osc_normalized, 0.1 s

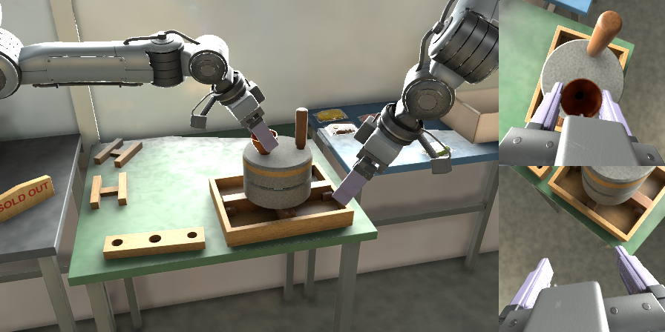R -101 -298 907, 33 33 -89, 72 -69 1, 94. L 107 -196 905, 7 -51 -86, -99 -13 0, 55. Base. Camera -728 40 1346, 84 -20 -51, -25 -97 -2

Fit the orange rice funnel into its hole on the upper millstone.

[0.000, 0.000, 0.000, 0.000, 0.000, 0.000, -1.00, -0.001, 0.001, -0.011, 0.000, 0.000, 0.000, 0.03, 0.000, 0.000, 0.000]
